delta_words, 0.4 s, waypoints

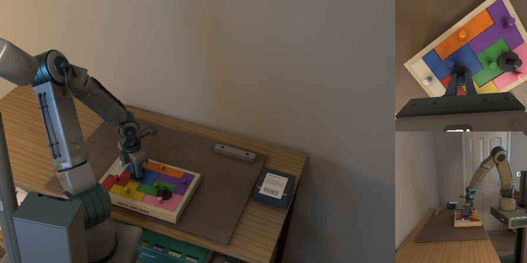R -138 1279 1478, 13 98 11, 63 0 -77, 17. Base. Camera 1363, 3 59 80, 100 -6 0

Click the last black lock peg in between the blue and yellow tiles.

R down 14 tipaway 0 close 7 B500500500
